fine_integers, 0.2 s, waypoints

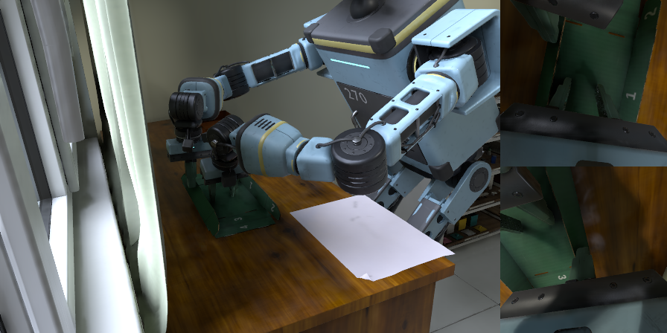R 601 -89 34, 6 -1 -100, 100 -3 6, 0. L 539 -18 17, -1 -44 -90, -100 2 0, 44. Base. Camera 807 927 492, -32 -87 -38, -93 37 -6
60133,-8931,3376,22203,21571,566,0,53879,-1792,1665,19462,-19923,4509,4377,0,0,0

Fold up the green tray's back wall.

59241,-9016,2176,22229,21620,491,2,53835,-1782,284,19584,-19921,4421,4401,8,-17,-1
